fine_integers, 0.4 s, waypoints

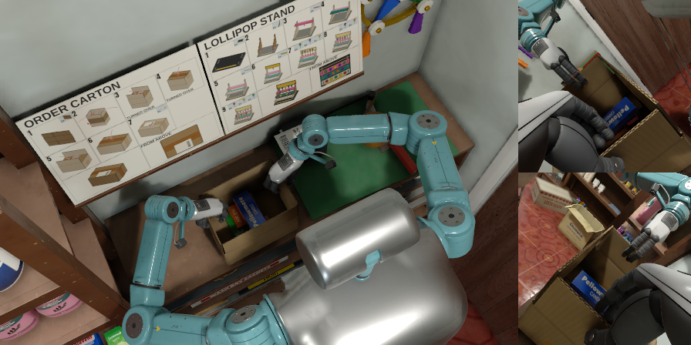R 422 -29 177, 0 1 -100, -3 100 1, 24, tips 15 27 125, 21 66 125, 4 66 125. L 415 194 177, 0 -1 -100, -3 100 -1, 24, tips 15 -27 124, 21 -66 125, 4 -66 125. Base. Camera -167 264 1648, 40 -15 -90, -45 -89 -5
42230,-2857,17687,518,-31409,-172,2422,1520,2706,12461,2087,6634,12501,384,6622,12498,41546,19362,17665,530,-31392,196,2430,1490,-2693,12449,2082,-6606,12505,418,-6640,12510,0,0,0

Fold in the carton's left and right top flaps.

42292,-601,17778,534,-31240,-2996,2419,1533,2707,12466,2087,6625,12517,383,6599,12451,41701,17032,17823,501,-31313,3046,1441,1476,-2746,12447,2079,-6625,12509,420,-6658,12517,34,-32,-2
